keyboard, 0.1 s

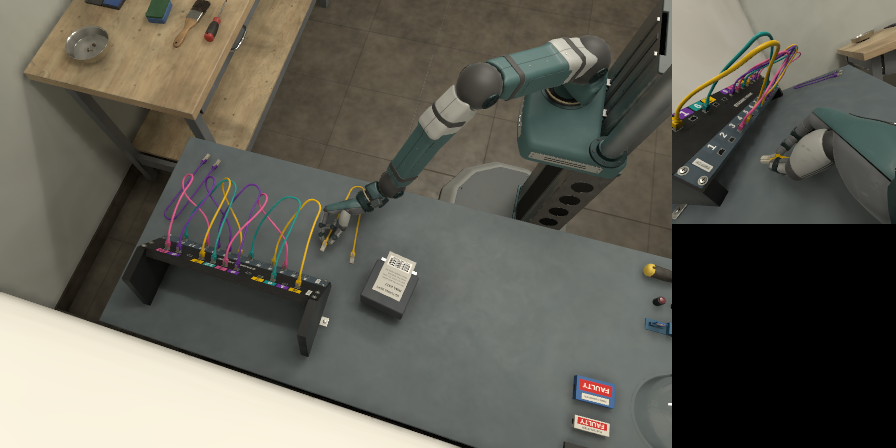R -89 1213 449, -38 41 -83, -91 2 42, 1, tips 16 35 125, 16 58 126, 7 45 64. Base. Camera 2090, -5 93 38, 100 5 0

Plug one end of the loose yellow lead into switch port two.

> a5 r2 s2 i2 q1 l1 x1
